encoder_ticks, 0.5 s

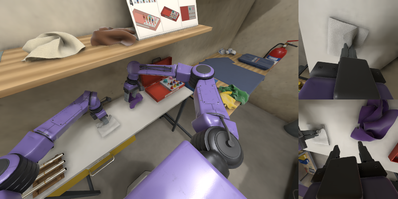R joints 102 53 75 91 -46 -88 45, 558 -233 120, 4 26 -97, 26 -94 -24, 60. L joints 85 2 84 56 64 102 -59, 550 -27 30, -12 -2 -99, 98 16 -12, 6. Torso joints 732. Base. Head -38 48. Camera 112 -49 616, 53 -41 -74, -62 -79 0
3209,2650,2898,3078,1527,1046,2563,60,3010,2075,2999,2689,2775,3210,1375,6,732,0,0,2048,1615,2594

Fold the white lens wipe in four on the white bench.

3209,2650,2898,3078,1527,1046,2563,60,3016,2056,2993,2649,2777,3216,1346,6,732,0,0,2048,1615,2594
